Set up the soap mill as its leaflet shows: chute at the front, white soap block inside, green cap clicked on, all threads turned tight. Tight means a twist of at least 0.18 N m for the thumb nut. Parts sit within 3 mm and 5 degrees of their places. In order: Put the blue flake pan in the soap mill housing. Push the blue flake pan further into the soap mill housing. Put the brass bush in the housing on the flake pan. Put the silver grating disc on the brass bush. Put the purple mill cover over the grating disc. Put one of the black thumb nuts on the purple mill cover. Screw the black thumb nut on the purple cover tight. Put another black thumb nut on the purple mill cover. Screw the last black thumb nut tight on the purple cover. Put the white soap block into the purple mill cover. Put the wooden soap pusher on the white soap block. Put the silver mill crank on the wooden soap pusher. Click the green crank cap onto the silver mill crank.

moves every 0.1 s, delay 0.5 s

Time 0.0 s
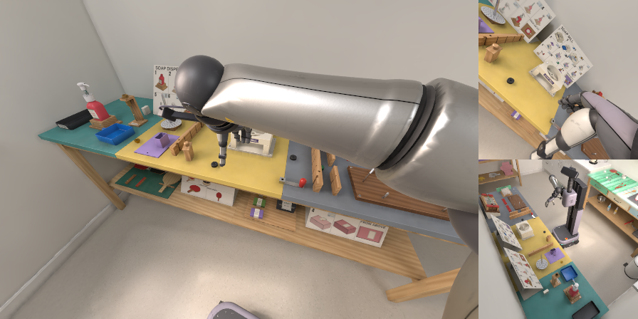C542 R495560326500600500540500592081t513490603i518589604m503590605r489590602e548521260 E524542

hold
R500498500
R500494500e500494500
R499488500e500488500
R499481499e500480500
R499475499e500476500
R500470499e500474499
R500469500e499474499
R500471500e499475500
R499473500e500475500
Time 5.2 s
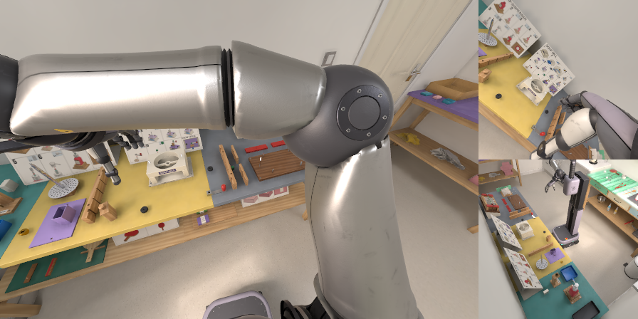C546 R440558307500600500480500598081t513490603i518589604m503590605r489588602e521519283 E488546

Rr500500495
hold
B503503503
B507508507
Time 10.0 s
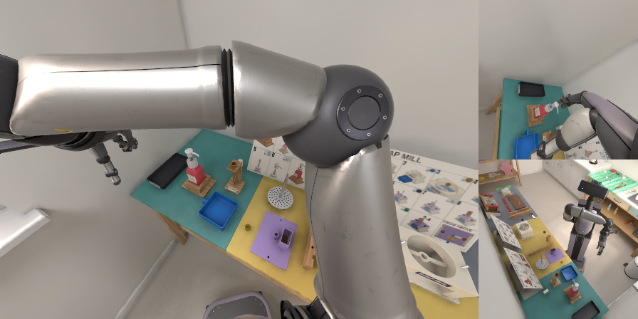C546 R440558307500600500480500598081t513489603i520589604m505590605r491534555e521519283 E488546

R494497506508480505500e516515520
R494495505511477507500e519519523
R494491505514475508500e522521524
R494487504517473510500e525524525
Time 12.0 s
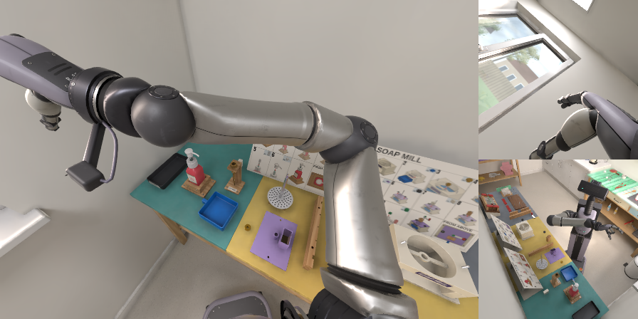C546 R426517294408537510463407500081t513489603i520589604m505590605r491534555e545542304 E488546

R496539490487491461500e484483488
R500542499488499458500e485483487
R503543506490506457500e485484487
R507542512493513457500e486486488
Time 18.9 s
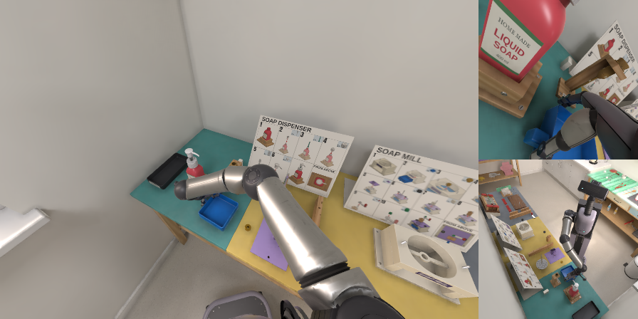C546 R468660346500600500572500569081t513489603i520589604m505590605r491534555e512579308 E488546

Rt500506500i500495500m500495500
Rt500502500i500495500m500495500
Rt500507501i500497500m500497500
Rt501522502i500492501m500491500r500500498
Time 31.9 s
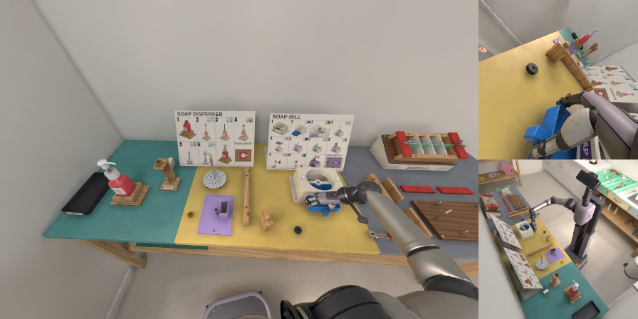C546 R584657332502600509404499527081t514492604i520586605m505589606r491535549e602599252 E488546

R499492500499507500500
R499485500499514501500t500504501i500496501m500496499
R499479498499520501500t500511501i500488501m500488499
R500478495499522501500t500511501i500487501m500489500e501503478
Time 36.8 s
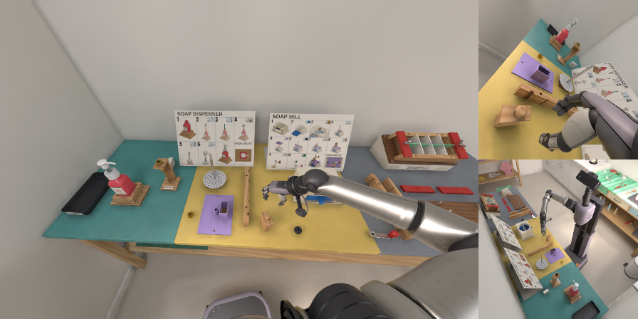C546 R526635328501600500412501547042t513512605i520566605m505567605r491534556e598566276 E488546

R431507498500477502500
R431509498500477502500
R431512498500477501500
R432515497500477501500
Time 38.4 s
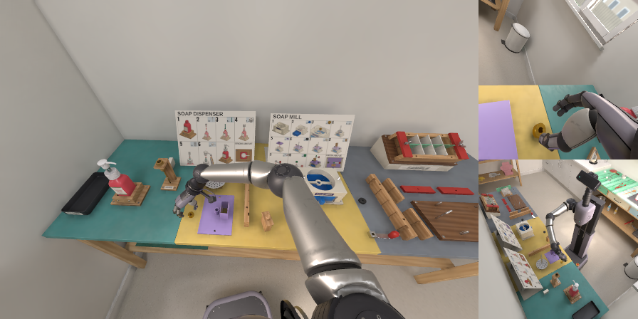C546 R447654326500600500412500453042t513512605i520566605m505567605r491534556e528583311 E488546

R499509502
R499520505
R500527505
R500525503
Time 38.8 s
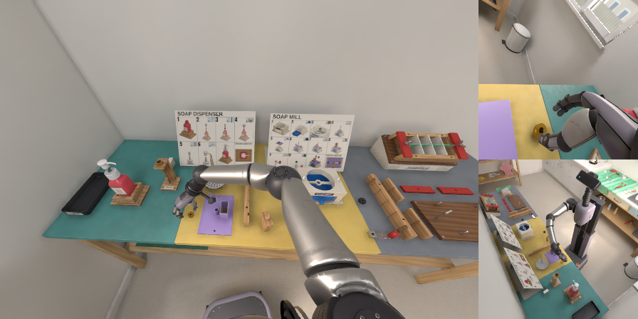C546 R446655326500600500412500453042t513512605i520566605m505567605r491534556e528584311 E488546

R500517501
hold
hold
Rt500504500i500496500m500496500
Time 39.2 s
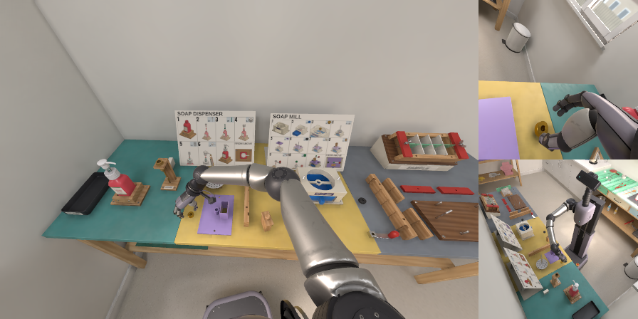C546 R446659327500600500412500453042t513512605i520566605m505567605r491534556e526588310 E488546

Rt500505500i500495500m500495500
Rm500495500
Rt500504500i500495500m500495500
Rt500504500i500496500m500495500
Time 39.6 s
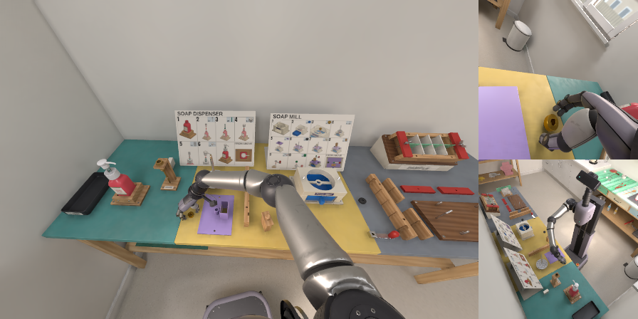C546 R446664328500600500412500453042t513512605i520566605m505567605r491534556e525591309 E488546

Rt500504500i500496500m500495500
Rt500504500i500496500m500495500
Rt500505500i500496500m500495500
Rt500505500i500496500m500495500
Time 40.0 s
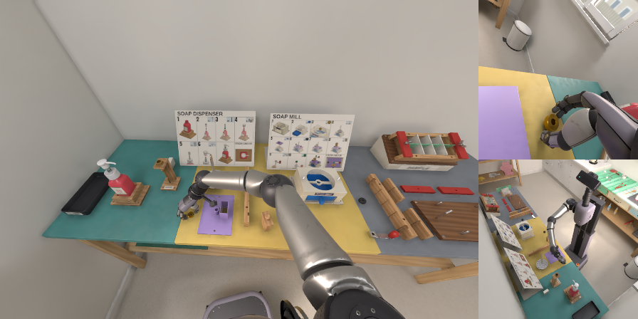C546 R446664328500600500412500453032t513517605i520561605m505561605r491534556e525590309 E488546

Rt500500499i500495500m500499500
Rt500506499i500498500m500497499r500500499
Rt501515496i499495498m500493497r500500498
Rt502524493i499492497m499490496r500500497
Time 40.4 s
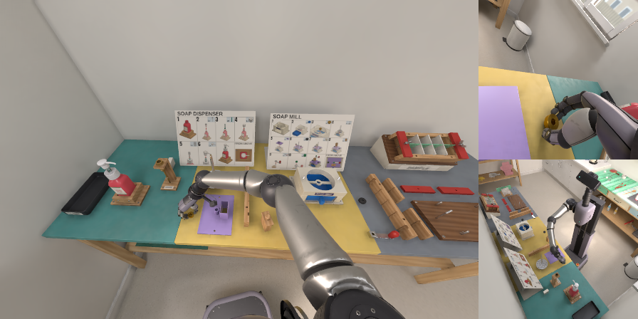C546 R446664328500600500412500453023t513521605i520556605m505556606r491534556e525590309 E488546

Rt502523492i498490496m499489495
Rt502523492i498488496m499488495r500500498
Rr500500498
Rt502518494i499489497m500490496r500500498
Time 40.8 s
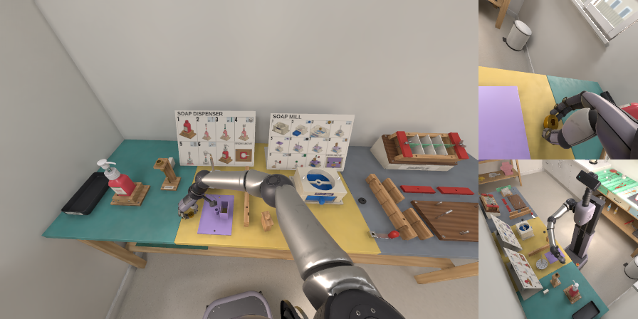C546 R446664328500600500412500453020t513522605i520555606m506554606r491534555e525590309 E488546

Rt501515495i499491498m500492497r500500498
Rr500500498
Rt501516495r500501498
Rr500501498
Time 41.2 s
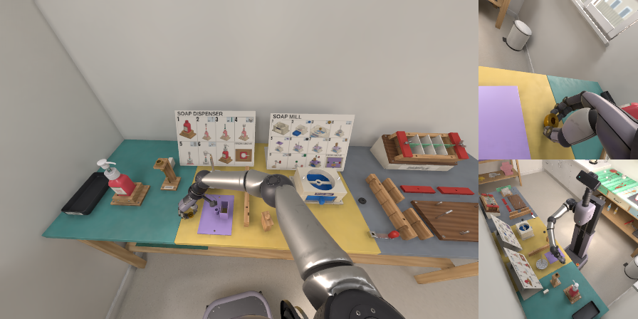C546 R446664328500600500412500453018t513524604i520555605m505554605r491534552e525590309 E488546

hold
hold
R500500498r500501498
hold
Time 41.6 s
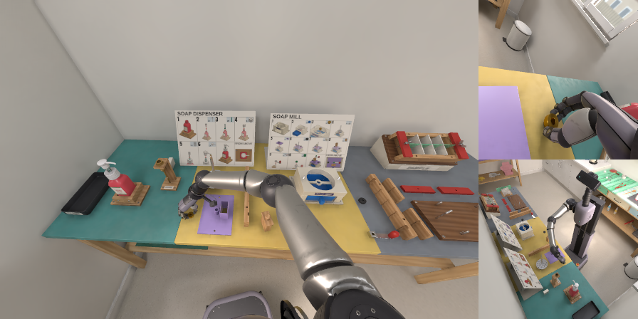C546 R446664328500600500412500453019t513523604i520555605m505554605r491534549e525590309 E488546

hold
hold
R500486499
R503473500
R514463503501504499500
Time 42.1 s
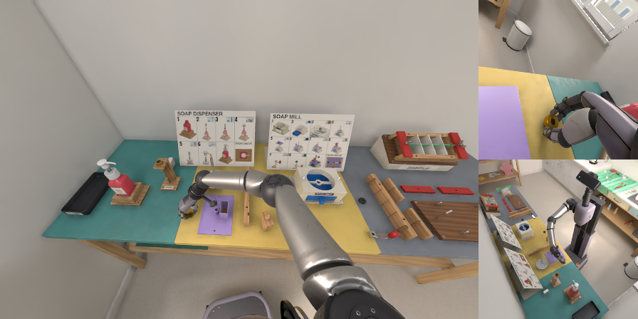C546 R446664328500600500412500453019t513523604i520555605m505554605r491536547e525590309 E488546

R528462506501509498500e536470508
R542464510501513498500t501517495i499491497
R552467512500515498500t501519494i499490497m500491497
R557471513500515498500t501522493i498488496m500490496
R559474514500515497500t502523492i498488496m500489495
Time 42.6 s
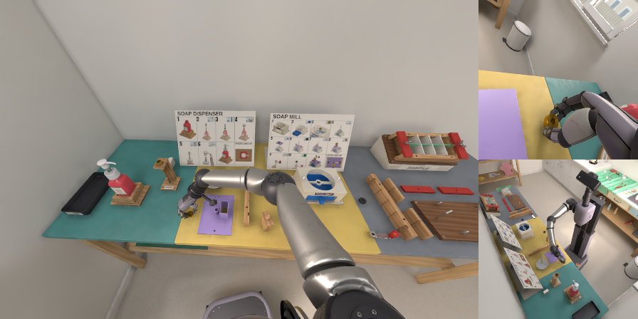C546 R447659328500600500412500453019t513523604i520555606m505554605r491536547e529585311 E488546

R559477514500515497500
R559478514500516497500e550480483
R560479514500516497500e548484480
R561480514500516497500e547489477
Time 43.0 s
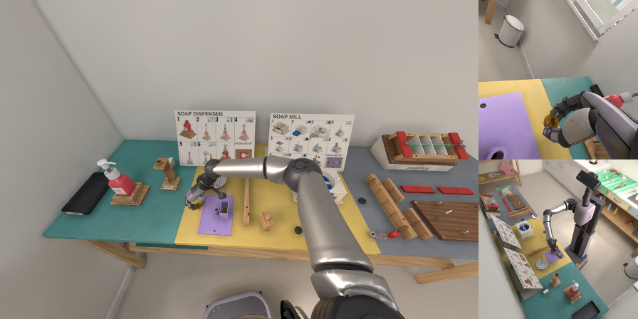C546 R462647332503600501405503467018t512523604i520555605m505554605r491536547e547574312 E488546

R561481514500515497500
R561483514500515497500
R560484515500515496500
R561485515500516496500
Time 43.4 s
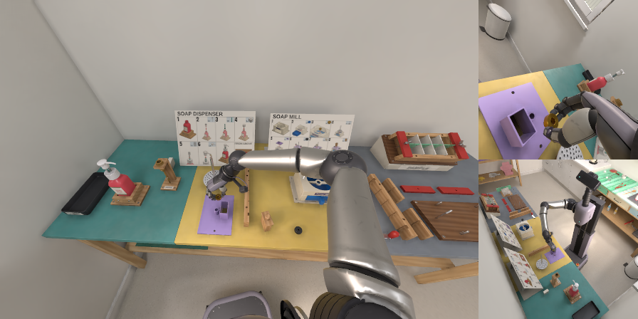C546 R483639337506600501401506486018t512523604i520554605m505553605r491536547e565566306 E488546

R561485515499516497500
R562487515499516497500
R563489514499515497500e525506474
R563491514499515497500
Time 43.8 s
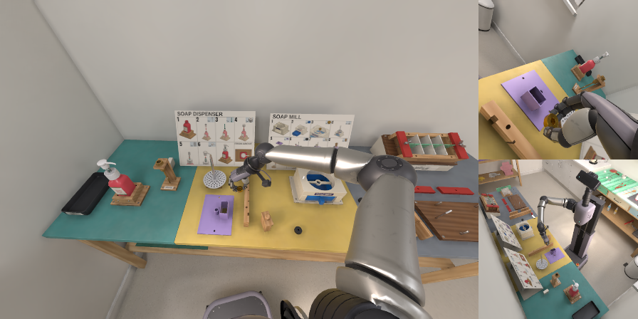C546 R505633342509600500401509505018t512523604i520554605m505553605r491536547e579563297 E488546

R563494514499515497500t503519494i499490497m500491497r500501500
R563495515499516497500t502517495i499491497m500492497
R563499514499516497500t502516495m500493497
R563501514499516497500
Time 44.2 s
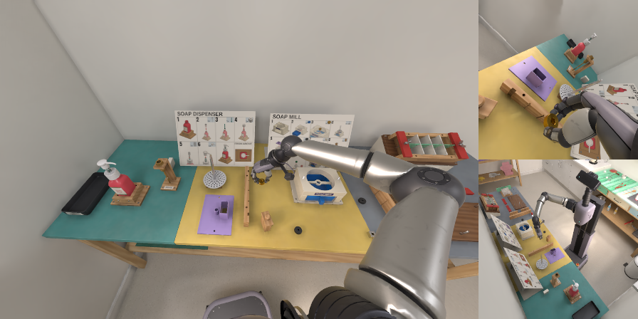C546 R527628348512599497404512524018t512523604i520554605m505553605r491536547e589563288 E488546

R563504514499515497500t502518495i498490497m499491497
R563507514498515497500t502517495i498491497m499492497
R562511514498516497500t502519494i498490497m499491497
R560516513498516497500t503522493i498488496m500490496
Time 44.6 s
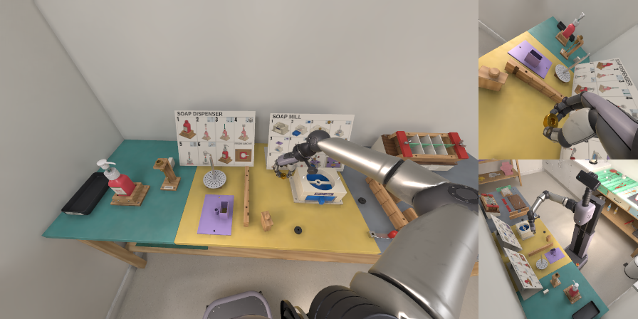C546 R550626353514599493410515542018t513523604i520554605m506554605r491537547e594565281 E488546

R550525511499514497500t503523492
R538533508499512497500
R522536505
R509533502
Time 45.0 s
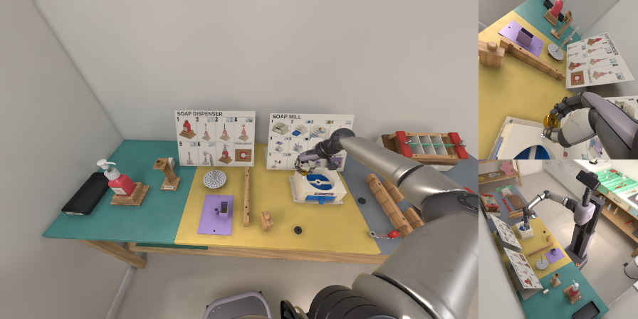C546 R573628358515598488420519557019t513523604i520554605m505553605r491537547e595567281 E488546

R502522500
R499510499t502519494i498489497m500492497
Rt501516495i499491497m500493497
hold
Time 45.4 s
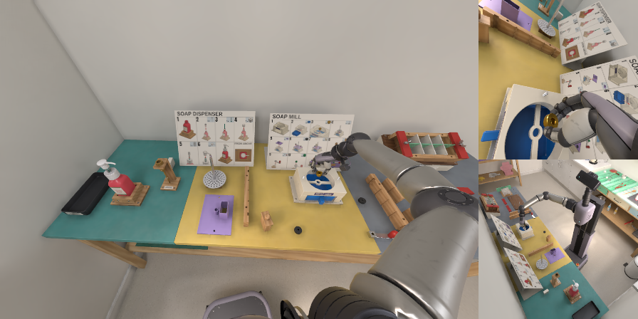C546 R590638362515597484432522569018t513523604i520554605m505553605r491537547e592570285 E488546

R499499499500501500500
hold
hold
R500500498502500499500
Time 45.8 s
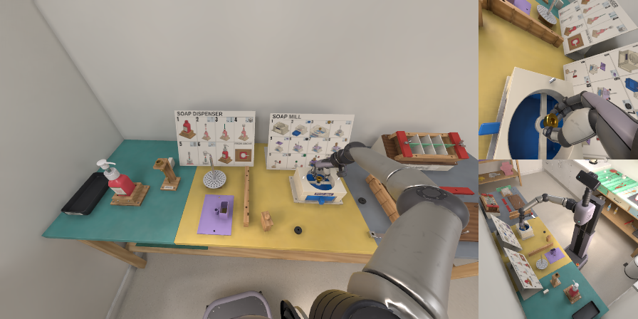C546 R591645362516597484433523570018t513523605i520555605m505553606r491537547e591572286 E488546

R502502497503499499500
R502503497
R500504498e502505498
R499503500
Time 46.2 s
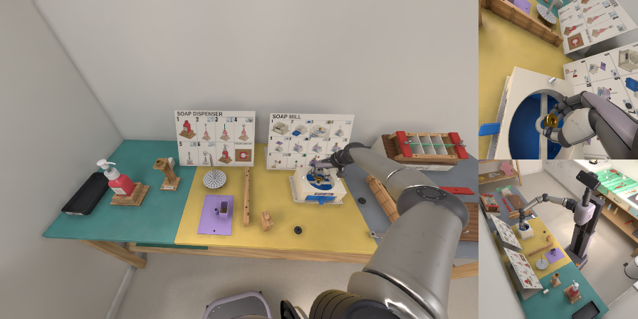C546 R591645362515597483433523571018t513523604i520554605m506553606r491537547e591572286 E488546

R498502500
R498501500
R498501500
R499500500502500501500
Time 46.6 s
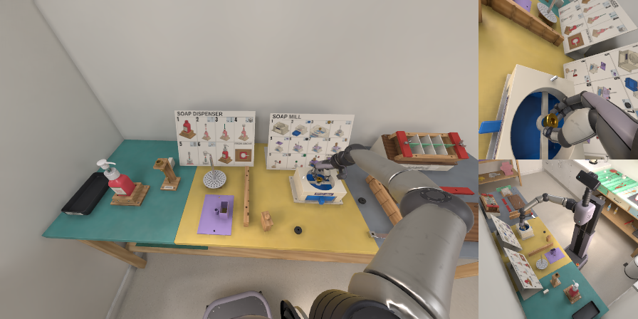C546 R592646362516598486433521571018t513523604i520554605m506553606r491537547e592572285 E488546

R499499500504500503500
R500499498507500507500
R501499497510500509500
R502499496511500510500t503516495
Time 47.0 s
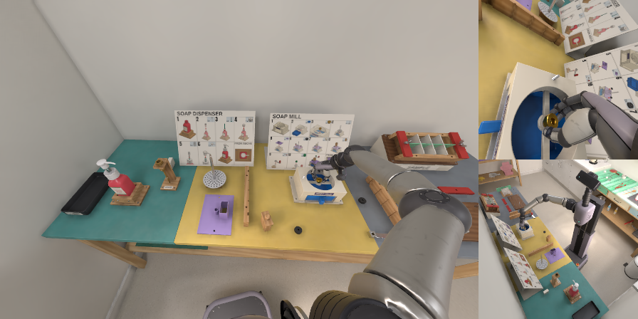C546 R592647362516598486433521571018t513523604i520554605m506554606r491537547e592573285 E488546

R502499496510501510500
R501499497507500507500
hold
hold
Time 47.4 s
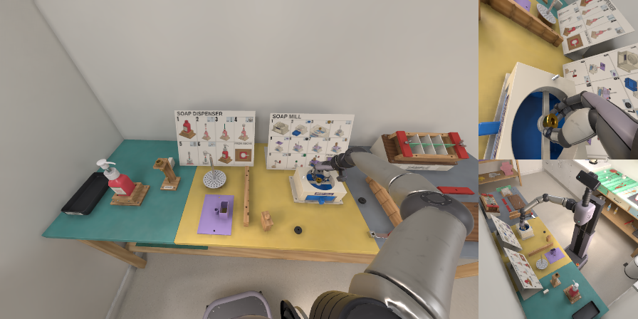C546 R592647362511599491432514572019t513523604i520554605m506553605r491537547e594574282 E488546

hold
hold
R499501499
R499502499t501513497i498493498m500495498
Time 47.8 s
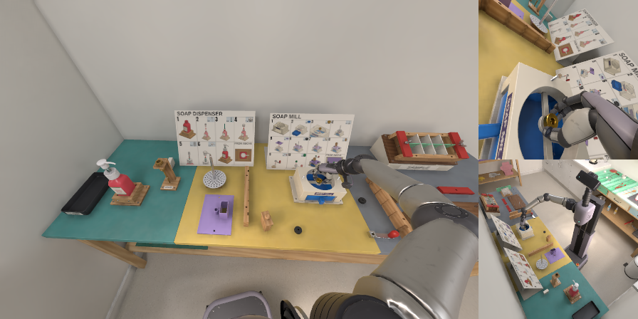C546 R592647362501600502431499573019t514523604i520554605m506553605r491537547e597576278 E488546

R499502499t500504499i499498499m500498499
Rt500499500i500501500m500501500
Rt500498500i501502500m500502500
Rt500497500i501503500m500503500
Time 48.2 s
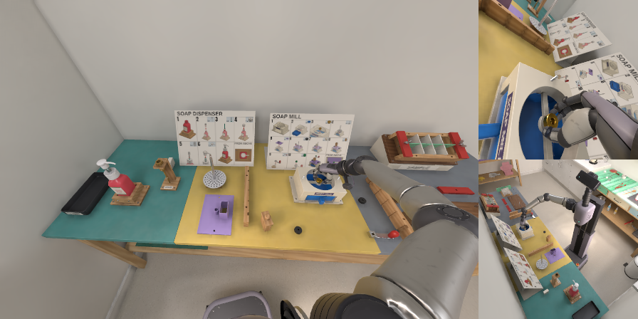C546 R592648362500600503431498573019t514523604i520554605m506553605r491537547e597576278 E488546

Rt500496500i500504500m500504500
Rt500494500i500508500m500509500r500499504
Rt499496500i499509500m500507500
Ri499505500r500499504
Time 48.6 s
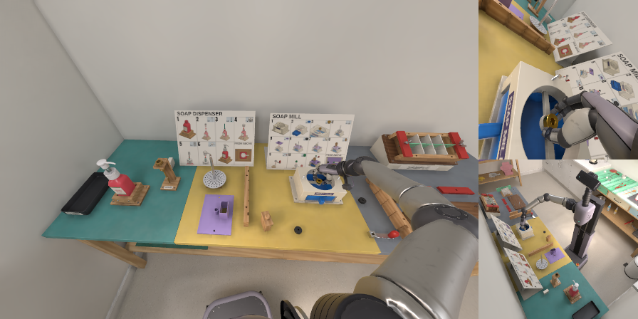C546 R592648362500600503431498573022t514520605i520556605m506555605r491537547e597576279 E488546

Ri500501500r500499504
Rr500499504
Ri500499500r500499504
hold
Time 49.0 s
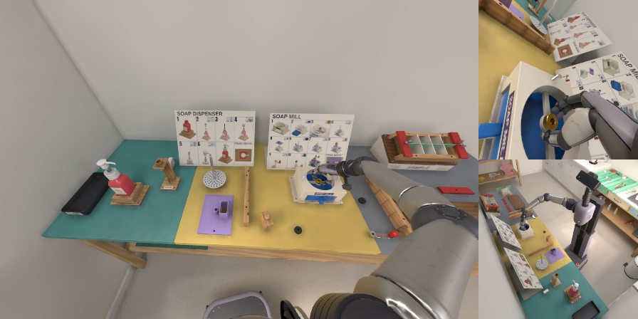C546 R592648361500600502431498573035t513515605i520563605m506562605r491536549e597576279 E488546

hold
R499487500
R498474500t500504500i500497500m500496500
R491463501i500499500m500498499
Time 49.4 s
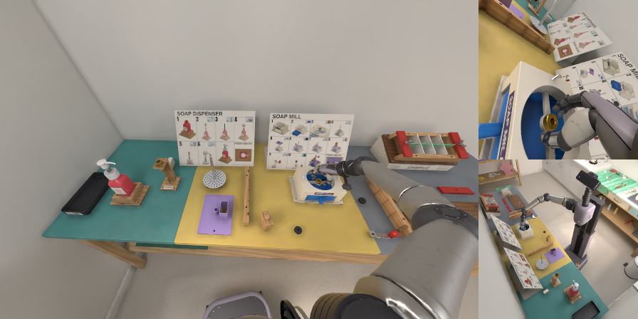C546 R592648361500600502431499573037t513515605i520564605m506563605r491535554e597576279 E488546

R482461502t501512498i500495500m499495499r500500498
R466464505t500502499i500499500m500499499r500499500
R453470508t500509498i500495499m500495499r500500499
R444475510500501500500t499496501i500499500m500500501r500500501
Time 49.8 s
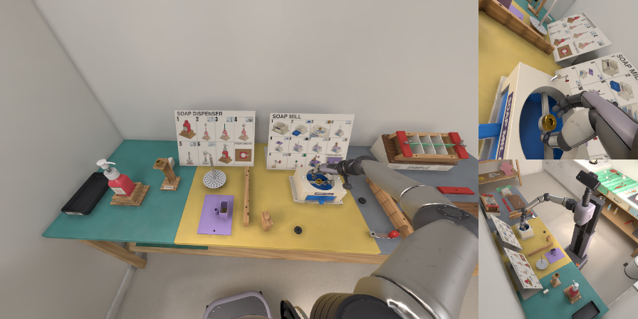C546 R592645362501600503431499573035t513515605i520564605m506563605r491534555e597575277 E488546

R441478510r500500501
R440480510e491491515
R439481509499500500500e488491518
R438482509
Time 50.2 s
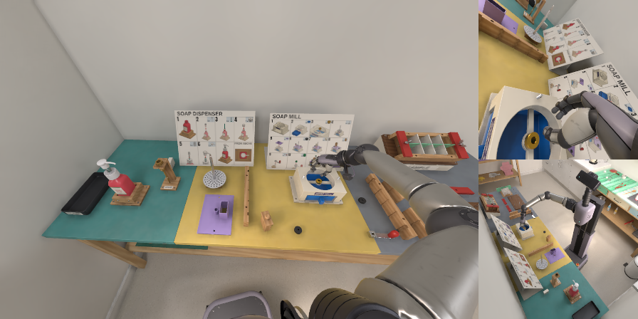C546 R582633364501600503431499573025t513522604i520560605m505559604r491534555e598571276 E488546

R438483508
R438484508
R438484507
R438485507
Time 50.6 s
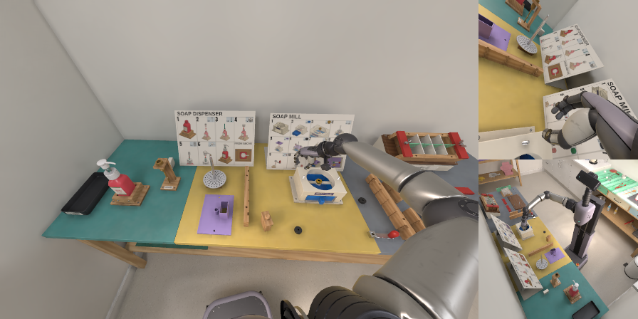C546 R562626367501600502432499573027t512519605i520559605m505559605r491534555e596568280 E488546

R438486506
R438486505500501500500e469486524
R438486504
R437487503
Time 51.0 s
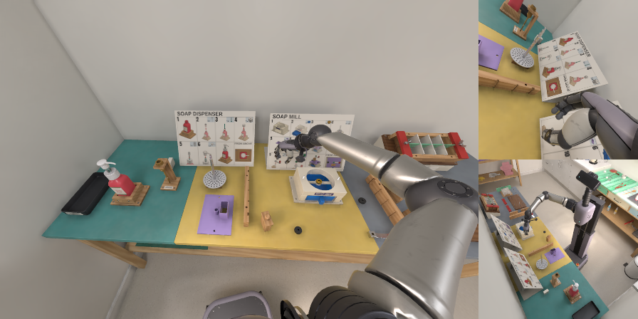C546 R540620370501600501432500573028t512519605i520559605m505559605r492534555e588563288 E488546

R437488503
R437488503500500501500
R437489502
R437490501e454495516
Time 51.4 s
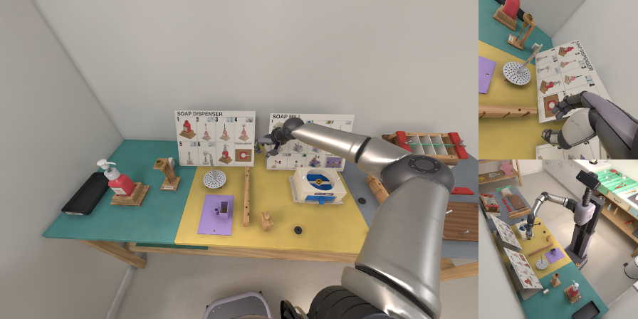C546 R519616373501600501432500574028t512519605i520559605m505559605r491534555e578557297 E488546

R437491501500500500500e452498514
R438493500e451501512
R442497500
R455505499
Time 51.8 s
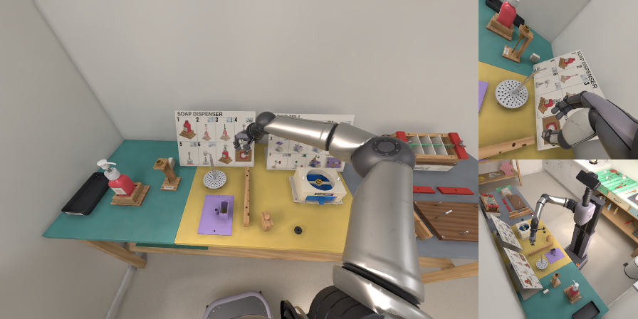C546 R497612374500600501433500574028t512519605i520559605m505559605r491534555e563553304 E488546

R471511499
R487511499
hold
R499501499
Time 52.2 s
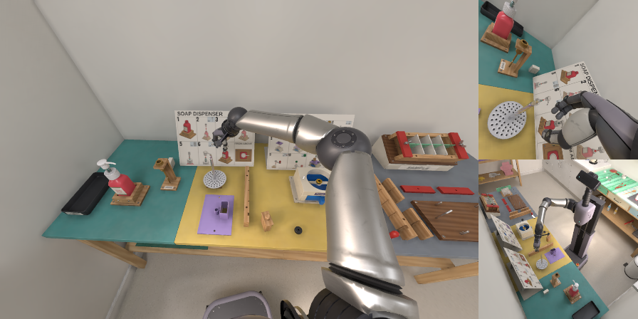C546 R475609375501600500433500574028t512519605i520559605m505559605r491534555e546552308 E488546

R499499499500500500500
hold
hold
R499509498
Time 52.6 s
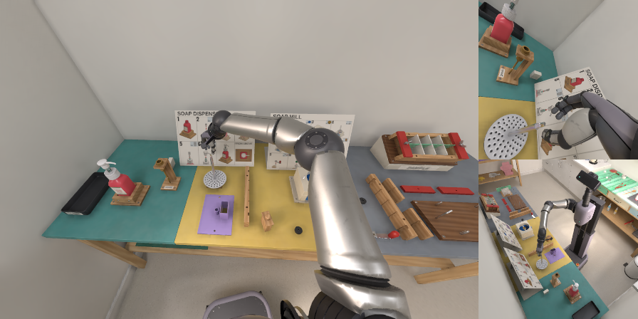C546 R468613375501600500433500574028t512519605i520559605m505559605r491534555e539554309 E488546

R500519498
R500528498500500501500
R500531499
R500529498
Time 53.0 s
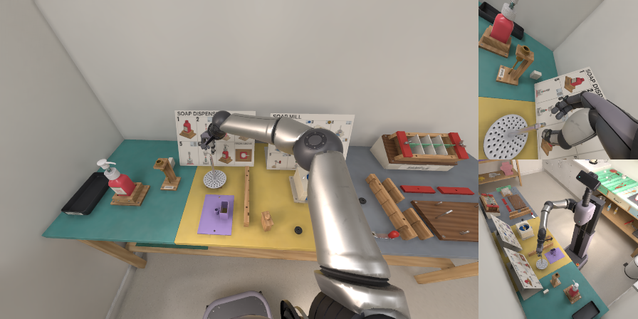C546 R468613375501600500433500574028t512519605i520559605m505559605r491534555e539554309 E488546

R499524498
R499515499
hold
hold
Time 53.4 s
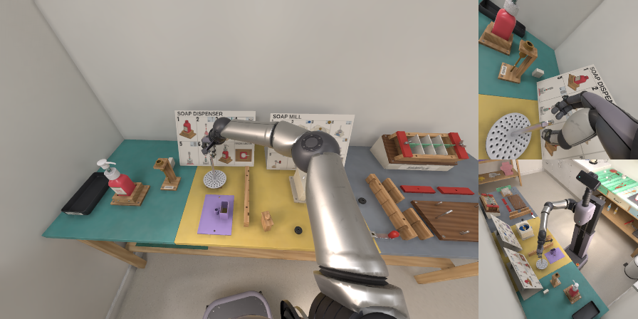C546 R468621375500600500433500574028t512519605i520559605m505559605r492534555e538557310 E488546

Rt500505500i500497500m500495500
Rt500506500i500496500
Ri500496500m500495500
Rt500505500i500496500m500494500
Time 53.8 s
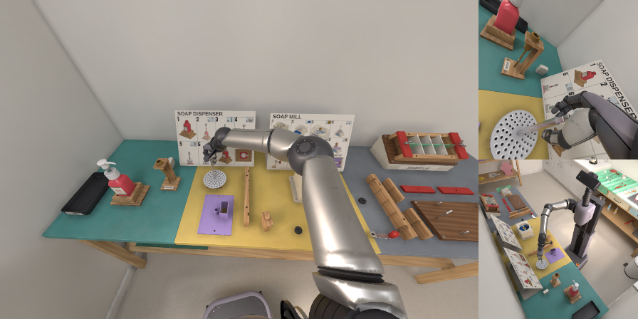C546 R468628375500600500433500574028t512519605i520559605m505559605r491534555e537560311 E488546

Rt500505500i500496500m500495500
Rt500505500i500496500m500494500
Rt500505500i500496500m500494500
Rt500505500i500496501m500494500
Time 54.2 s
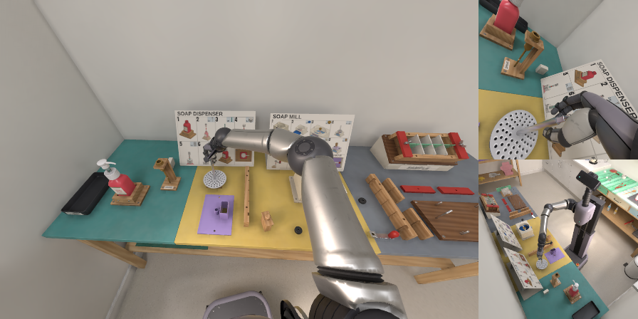C546 R468628375500600500433500574019t512524605i520556605m505555605r491534555e537560311 E488546

Rt500500499i500496500m500494499
Rt500500499m500499499
Rt501507498m500498498
Rt501513497i499498499m500497498r500500498
